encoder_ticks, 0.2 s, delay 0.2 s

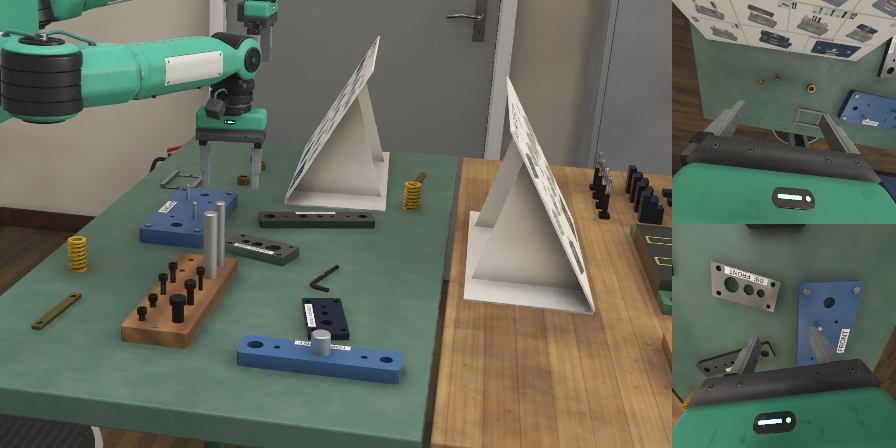R joints 90 34 -91 99 -90 88 -32, 594 -130 101, 0 1 -100, -99 -11 0, 71. L joints 103 51 -89 105 101 -98 54, 562 264 233, 0 0 -100, 0 -100 0, 110. Torso joints 622. Base. Camera 931 -1635 582, -10 94 -34, 99 12 5
3072,2434,1007,3170,1020,3051,1686,71,3225,2633,1033,3241,3196,929,2667,110,622,0,0,2048

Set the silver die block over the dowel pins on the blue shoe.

3073,2452,1002,3098,1023,3044,1177,71,3224,2633,1032,3242,3196,930,2667,110,622,0,0,2048
